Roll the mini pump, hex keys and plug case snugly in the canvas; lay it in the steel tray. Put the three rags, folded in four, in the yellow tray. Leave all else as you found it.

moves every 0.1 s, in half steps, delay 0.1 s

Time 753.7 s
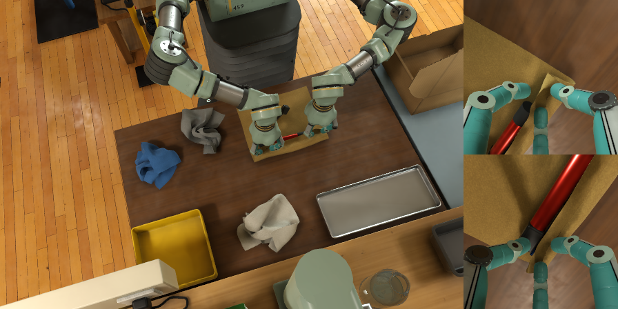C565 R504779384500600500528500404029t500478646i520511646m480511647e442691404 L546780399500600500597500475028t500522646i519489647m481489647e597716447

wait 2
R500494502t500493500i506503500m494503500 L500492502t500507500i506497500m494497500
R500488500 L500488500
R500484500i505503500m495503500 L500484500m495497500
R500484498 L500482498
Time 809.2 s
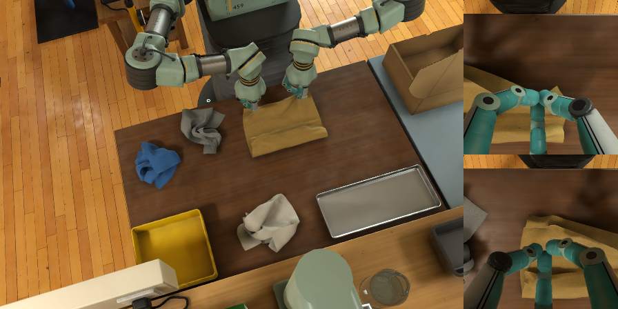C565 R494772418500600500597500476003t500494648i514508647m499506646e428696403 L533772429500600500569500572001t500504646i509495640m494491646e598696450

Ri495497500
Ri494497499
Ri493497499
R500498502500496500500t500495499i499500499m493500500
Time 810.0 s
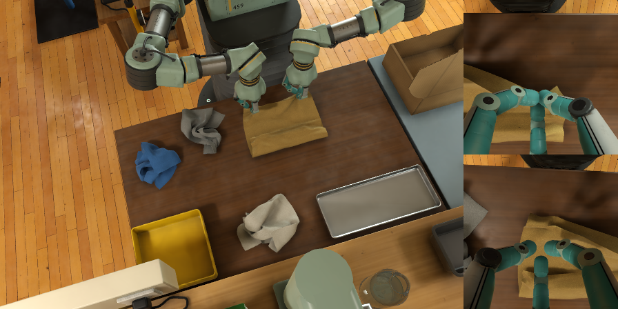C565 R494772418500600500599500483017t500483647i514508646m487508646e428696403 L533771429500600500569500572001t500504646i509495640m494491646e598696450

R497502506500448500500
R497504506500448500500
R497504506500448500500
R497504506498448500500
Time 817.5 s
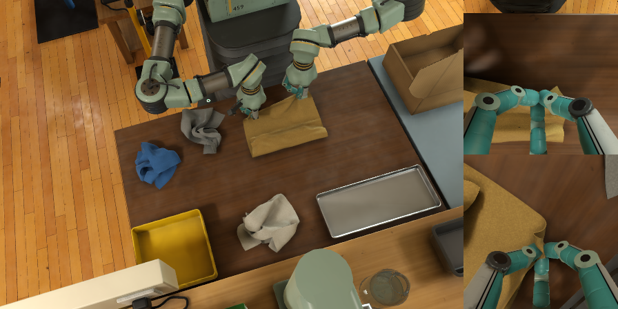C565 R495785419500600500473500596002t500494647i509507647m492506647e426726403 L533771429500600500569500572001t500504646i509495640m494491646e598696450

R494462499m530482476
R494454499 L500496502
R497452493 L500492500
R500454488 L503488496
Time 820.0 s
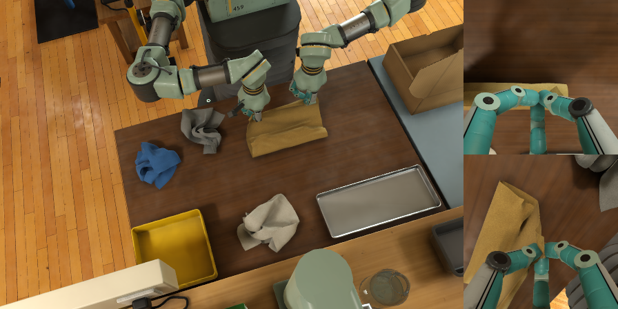C565 R497763403500600500473500596002t500494647i509506647m492506647e427708402 L538760416500600500569500572001t500504646i509495640m494491646e598691451

R510486463 L513484460
R510488463 L511488459
R510492463 L511492459
R510494463 L513494460
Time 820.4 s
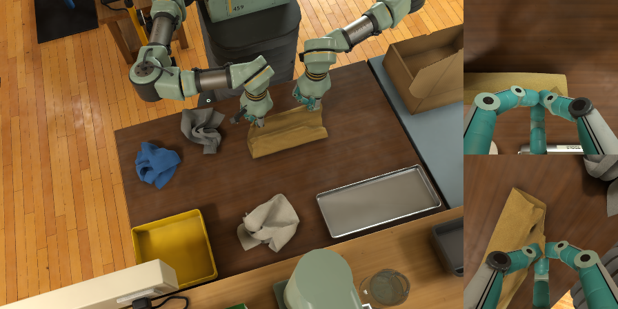C565 R499761397500600500473499596002t500494647i509506647m492506647e429707402 L540758409500600500569500572001t500504646i509495640m494491646e597690451

R510498463 L513498460
R510500463 L513500460
R510502465 L513502460
R510506467 L513506460
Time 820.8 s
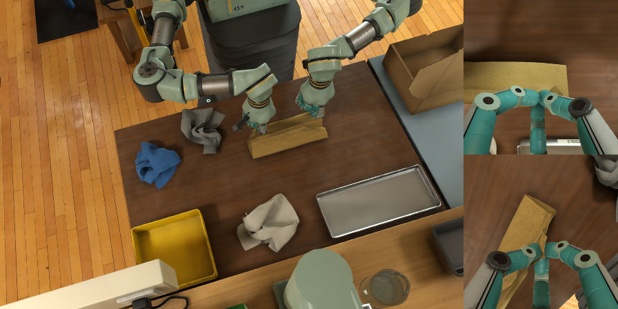C565 R500761391500600500473500596002t500494647i509506647m492506647e431708402 L541758403500600500569500572001t500504646i509495640m494491646e595692449

R510508467 L513508462
R510508467 L512510464
R509510469 L510514465
R507514469 L510516467
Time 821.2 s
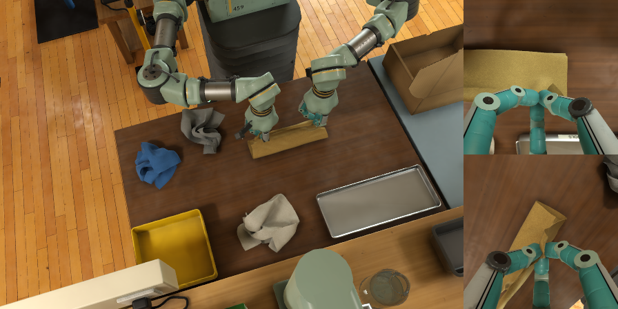C565 R502763386500600501473499596002t500494647i509506647m492506647e433710401 L543760396500600500569500572001t500504646i510495640m494491646e593694447

R507516471 L510518467
R507516473 L509518469
R505510483 L508514479
hold
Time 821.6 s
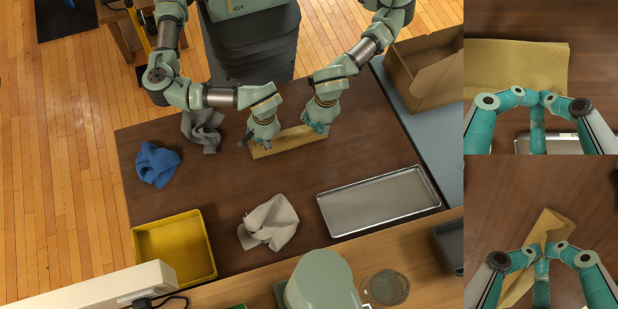C565 R503765381500600501473499596002t500494647i509506647m492506647e436712401 L545763391500600500569500572001t500504646i510495640m494491646e591697445

R500500498
hold
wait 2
R501502496 L503502496
R501506492 L504508490
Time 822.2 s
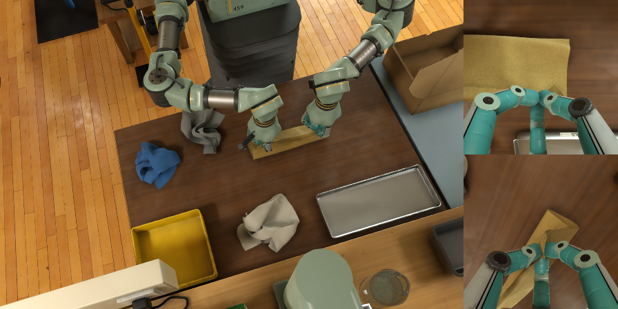C565 R504766380500600500473500596002t500494647i509506647m492506647e436713401 L545764390500600500569500572001t500504646i510495640m494491646e590698444

R504510488 L504512487
R504512487 L505514485
R504512487 L507512485
R504510487 L507512485
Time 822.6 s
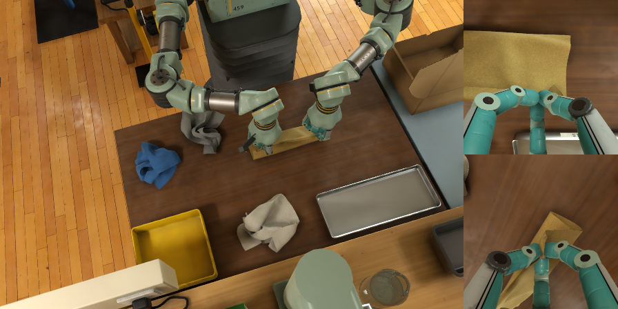C565 R504768379500600500473499596002t500494647i509506647m492506647e438714401 L546766388500600500569500572001t500504646i510495640m494491646e590700443

R504510488 L507512485
R502512488 L504514487
R502516488 L504518487
R502518488 L504520487
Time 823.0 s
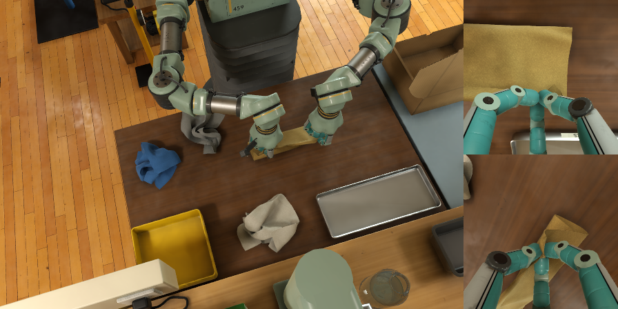C565 R505770376500600500472500596002t500494647i509506647m492506647e439716401 L547768385500600500569500572001t500504646i510495640m494491646e588702442

R502518488 L506522487
R502518488 L506524487
R502520488 L506524487
R502520490 L506524487
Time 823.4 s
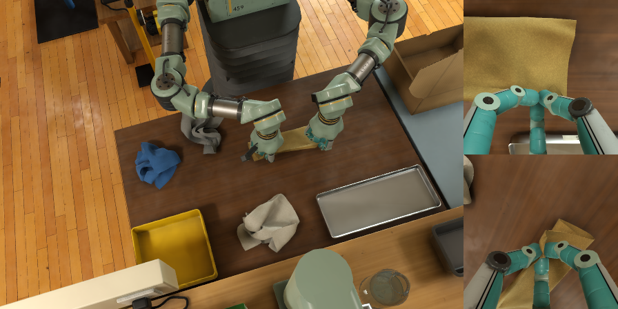C565 R505773374500600500473499596002t500494647i509506647m492506647e440719401 L547772383500600500570500572001t500504646i510494640m494491646e587705441

R501520492 L506522491
R499518494 L505522495
R499518496 L502522498
R498518498 L502522498
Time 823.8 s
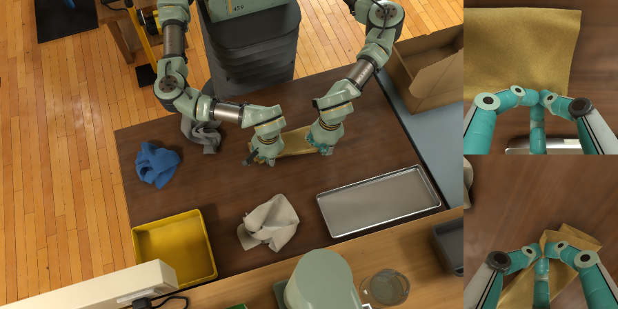C565 R506776372500600500473499596002t500494647i509506647m492506647e441721401 L548776381500600500569500572001t500504646i510494640m494491646e586708441

R500518500 L502522498
R498516500 L504520499
R498510500 L502514500
hold
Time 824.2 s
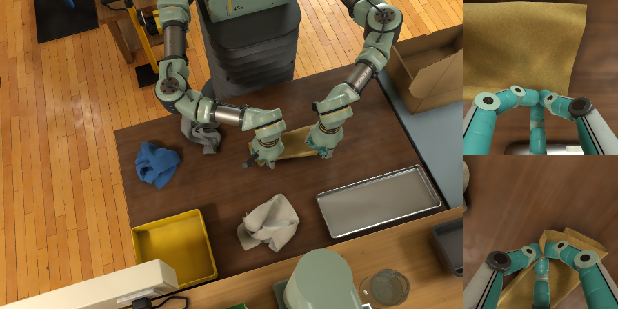C565 R506780372500600500472500596002t500494647i509506647m492506647e442723401 L548779380500600500569500572001t500504646i510494640m494491646e586711440

R498500502
hold
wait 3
R498504502 L501502504
R497510504 L501508504
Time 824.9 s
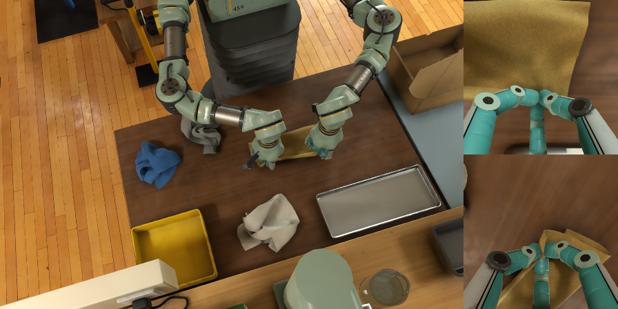C565 R506781372500600500473500596002t500494647i509506647m492506647e442724401 L548781380500600500569500572001t500504646i510494640m494491646e585712440

R497514504 L501514504
R497514504 L499516504
R497512504 L499514504
R497510504 L499512506
